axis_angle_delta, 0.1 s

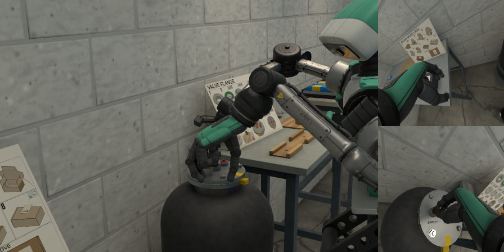R 520 -99 75, 0 0 -100, 77 -64 0, 0, tips 15 41 124, 24 54 125, 6 53 125, -10 40 62, -21 39 56. L 339 399 231, 0 -1 -100, -99 -17 1, 44, tips 15 -17 125, 24 -76 125, 6 -77 125, -10 -40 66, -22 -39 60. Base. Camera 80 1224 567, 34 -90 -26, -94 -35 -3

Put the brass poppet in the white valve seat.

right position: 0.0 0.0 -0.4; rotation: 0.25 -0.93 -0.28 0.1; thumb: 0.0 0.4 -0.2; index: -0.1 -0.2 -0.1; middle: 0.0 -0.2 -0.1; ring: 0.0 0.0 0.0; little: 0.0 0.0 0.1
left position: 0.0 0.0 0.0; gripper: 4.4; thumb: 0.0 0.0 0.0; ring: 0.0 0.0 0.0; little: 0.0 0.0 -0.1
